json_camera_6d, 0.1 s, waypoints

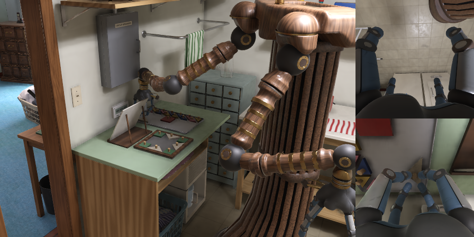R -236 -36 2366, -6 91 42, -96 6 -26, 30, tips 0 -25 179, 25 0 178, 0 25 179, -25 0 179. L 533 381 1204, -1 92 40, -23 -39 89, 195, tips 0 110 179, 110 0 179, 0 -110 179, -110 0 179. Base. Camera 959, 1 -92 -39
{"right": {"position": [-0.236, -0.036, 2.366], "rotation": [0.263, 0.421, -0.868, -0.963, 0.060, -0.262], "gripper": 0.030, "thumb": [0.000, -0.025, 0.179], "index": [0.025, 0.000, 0.178], "middle": [0.000, 0.025, 0.179], "ring": [-0.025, 0.000, 0.179]}, "left": {"position": [0.533, 0.381, 1.204], "rotation": [-0.974, 0.084, -0.212, -0.228, -0.387, 0.893], "gripper": 0.195, "thumb": [0.000, 0.110, 0.179], "index": [0.110, 0.000, 0.179], "middle": [0.000, -0.110, 0.179], "ring": [-0.110, 0.000, 0.179]}, "base": [0.000, 0.000, 0.000]}

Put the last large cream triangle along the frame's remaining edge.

{"right": {"position": [-0.236, -0.028, 2.369], "rotation": [0.263, 0.419, -0.869, -0.963, 0.062, -0.262], "gripper": 0.024, "thumb": [0.000, -0.020, 0.179], "index": [0.021, 0.000, 0.179], "middle": [0.000, 0.021, 0.180], "ring": [-0.019, 0.000, 0.179]}, "left": {"position": [0.533, 0.382, 1.204], "rotation": [-0.973, 0.085, -0.212, -0.229, -0.384, 0.895], "gripper": 0.195, "thumb": [0.000, 0.110, 0.179], "index": [0.110, 0.000, 0.179], "middle": [0.000, -0.110, 0.179], "ring": [-0.110, 0.000, 0.179]}, "base": [0.000, 0.000, 0.000]}
